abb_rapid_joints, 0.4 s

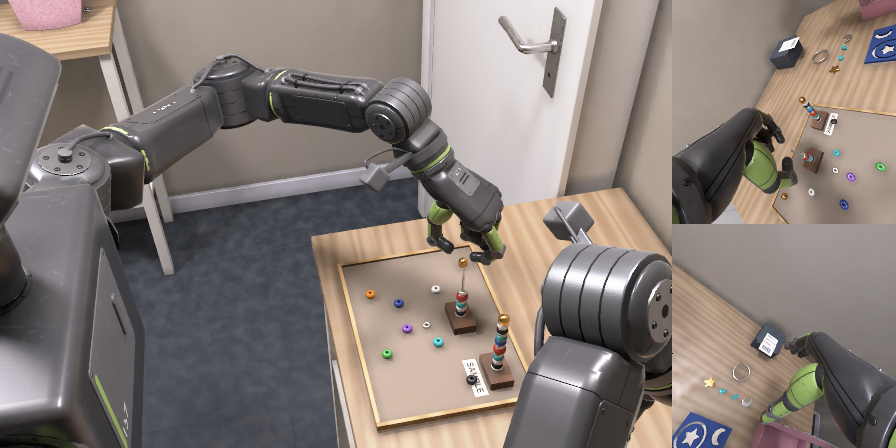R joints 93 36 -58 89 -117 98 -137, 573 -194 305, 0 0 -100, 100 0 0, 96, tips 15 -12 123, 21 106 124, 4 106 125, -13 107 122, -28 104 102. L joints 75 54 -66 104 78 -66 9, 519 186 140, 1 0 -100, -77 64 -1, 13, tips 17 -25 108, 18 -63 108, 7 -43 66, -10 -41 59, -22 -40 53. Torso joints 357. Base. Camera 271 -485 853, 9 73 -67, 98 -17 -5
T_ROB_R: MoveAbsJ [93.1,36.3,-58.4,88.6,-117.3,98.2,-137.3], vmax, fine, tool0;
T_ROB_R: g_MoveTo 96.0;
T_ROB_R: Set_thumb [15.0,-12.0,123.1];
T_ROB_R: Set_index [21.1,105.6,124.2];
T_ROB_R: Set_middle [4.0,106.2,125.3];
T_ROB_R: Set_ring [-12.5,106.7,121.6];
T_ROB_R: Set_little [-28.1,104.4,102.2];
T_ROB_L: MoveAbsJ [74.9,53.7,-66.2,104.2,78.3,-66.1,9.0], vmax, fine, tool0;
T_ROB_L: g_MoveTo 13.0;
T_ROB_L: Set_thumb [17.0,-24.9,107.7];
T_ROB_L: Set_index [18.1,-62.7,107.9];
T_ROB_L: Set_middle [6.7,-43.2,66.3];
T_ROB_L: Set_ring [-9.7,-41.0,59.1];
T_ROB_L: Set_little [-21.6,-39.9,53.4];
Set_torso [357.1];
Set_base [0.0,0.0,0.0];

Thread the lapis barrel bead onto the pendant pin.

T_ROB_R: MoveAbsJ [93.6,36.0,-58.3,87.9,-117.1,98.4,-137.7], vmax, fine, tool0;
T_ROB_L: MoveAbsJ [70.2,66.2,-68.5,122.2,65.3,-64.9,33.3], vmax, fine, tool0;
T_ROB_L: g_MoveTo 14.2;
T_ROB_L: Set_thumb [17.4,-26.1,106.4];
T_ROB_L: Set_index [17.0,-67.8,107.7];
T_ROB_L: Set_middle [6.3,-42.8,72.8];
T_ROB_L: Set_ring [-9.7,-41.0,62.6];
T_ROB_L: Set_little [-21.5,-39.5,57.9];
Set_torso [352.1];
Set_base [0.1,0.0,0.0];
